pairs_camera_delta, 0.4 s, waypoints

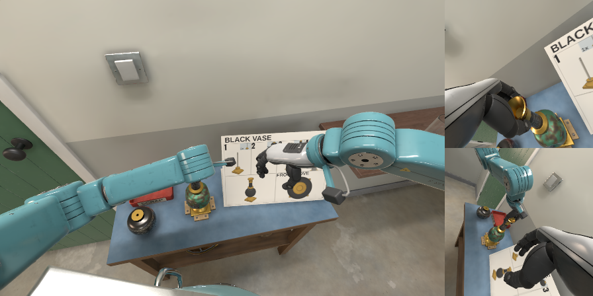R 130 76 476, 0 65 76, -77 -48 41, 45, tips 15 16 124, 24 77 125, 7 77 125. L -91 85 612, 1 65 76, 50 66 -57, 29, tips 14 -25 124, 24 -68 125, 5 -69 125. Base. Camera 1494, 0 -66 -75

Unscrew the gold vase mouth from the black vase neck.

R: position x=+0 y=+0 z=+0 rotation rx=+0.1 ry=+0.2 rz=+0.7 grip=+1 thumb thumb_x=+0 thumb_y=-1 thumb_z=+0 index index_x=+0 index_y=+0 index_z=+0 middle middle_x=+0 middle_y=-1 middle_z=+0 | L: position x=+0 y=+0 z=+1 rotation rx=-0.1 ry=+3.5 rz=+5.1 grip=+12 thumb thumb_x=+1 thumb_y=+6 thumb_z=+0 index index_x=+0 index_y=-7 index_z=+0 middle middle_x=+1 middle_y=-6 middle_z=+0 | base forward=+0 left=+0 turn_left=+0.0
